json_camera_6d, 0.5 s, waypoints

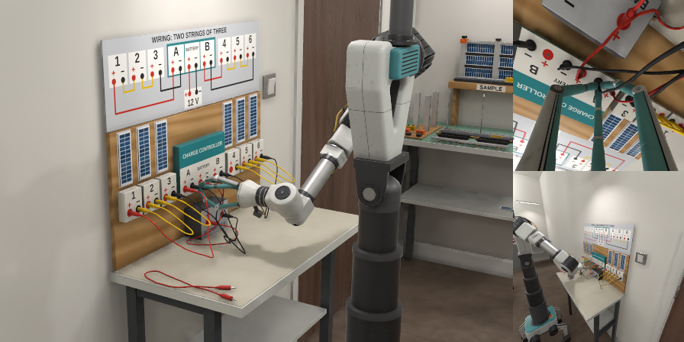R -163 51 2254, -86 -10 50, -51 24 -83, 2, tips 0 -7 199, 8 5 199, -5 3 198. Base. Camera 1631, 0 -96 -27
{"arm": {"position": [-0.163, 0.051, 2.254], "rotation": [0.031, 0.966, 0.255, -0.511, 0.235, -0.827], "gripper": 0.002, "thumb": [0.000, -0.007, 0.199], "index": [0.008, 0.005, 0.199], "middle": [-0.005, 0.003, 0.198]}, "base": [0.000, 0.000, 0.000]}

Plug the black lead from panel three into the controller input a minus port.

{"arm": {"position": [-0.161, 0.053, 2.252], "rotation": [0.033, 0.967, 0.254, -0.512, 0.234, -0.826], "gripper": 0.000, "thumb": [0.000, 0.000, 0.196], "index": [-0.002, -0.001, 0.195], "middle": [0.003, -0.001, 0.194]}, "base": [0.000, 0.000, 0.000]}
